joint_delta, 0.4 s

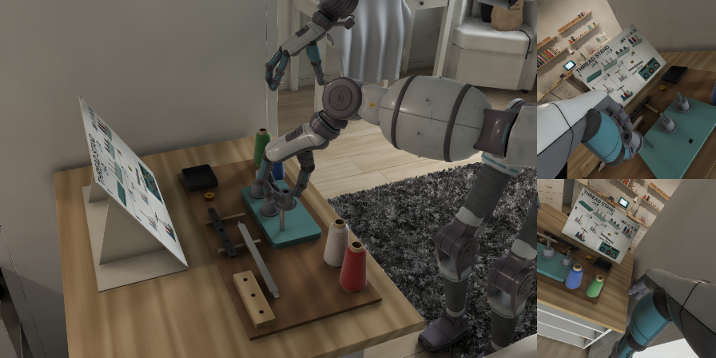R joints 38 109 -50 140 35 -50 92, 437 -484 203, 1 0 -100, 92 -39 1, 119, tips 21 -14 152, 30 130 154, 6 130 155. L joints 90 23 -86 92 50 -59 43, 749 -120 152, 0 1 -100, -83 56 0, 23, tips 22 -36 153, 34 -81 154, 9 -79 154. Torso joints 520. Camera 1340 646 807, -49 -68 -54, -81 58 0

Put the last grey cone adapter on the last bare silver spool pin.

R500500500500500501501500t500500500i500500500m500500500 L499485500497501499502485t501487497i499507498m500507498
